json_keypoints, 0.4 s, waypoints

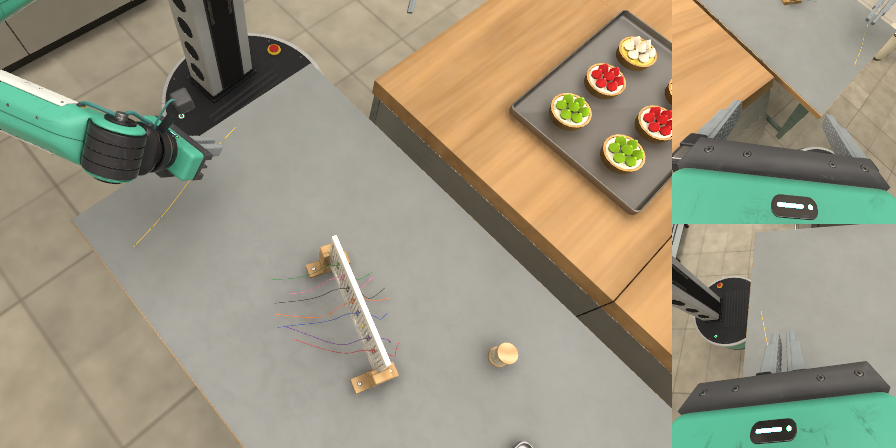R 456 -403 89, -3 66 -75, 100 8 3, 8. L 451 26 135, 39 -65 -65, -84 -54 4, 110. Camera 883 -610 828, -22 32 -92, 72 70 7
{"right": {"points": [459.5, -482.0, 178.8, 441.9, -403.8, 88.4, 469.8, -401.4, 89.3]}, "left": {"points": [404.1, 103.4, 213.6, 396.5, -9.7, 137.7, 505.4, 61.1, 132.5]}}

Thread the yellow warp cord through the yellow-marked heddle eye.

{"right": {"points": [435.0, -489.3, 137.7, 404.7, -407.2, 54.2, 433.3, -402.1, 53.9]}, "left": {"points": [404.2, 103.5, 213.4, 396.7, -9.7, 137.5, 505.6, 61.3, 132.4]}}
